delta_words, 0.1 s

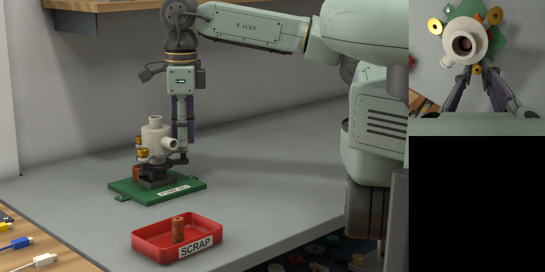R -47 337 1204, 0 100 0, 1 0 100, 20. Camera 444, 0 27 96, 100 1 0

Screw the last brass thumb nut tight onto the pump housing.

R down 1 cw 4 close 20
